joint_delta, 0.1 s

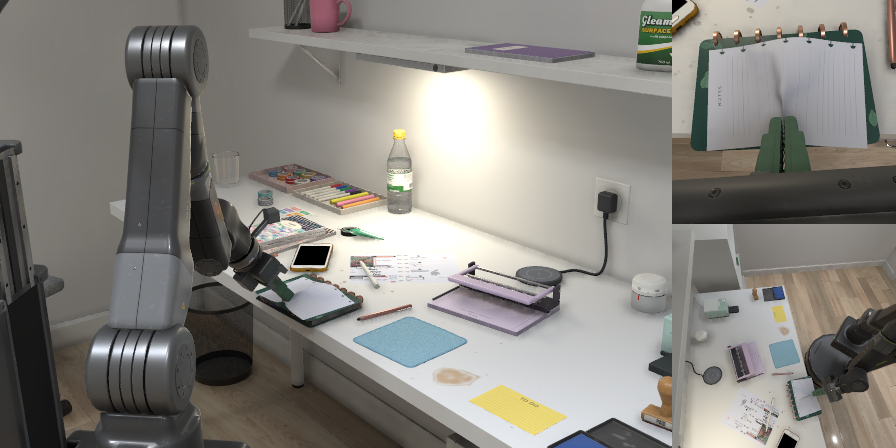R joints -92 35 116 -96 26 -48, 135 503 788, 42 49 -77, 76 -65 0, 2. Torso joints 308. Camera 502 -951 1422, -17 93 -32, 99 17 -3

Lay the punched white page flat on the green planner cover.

R507510501470497527502
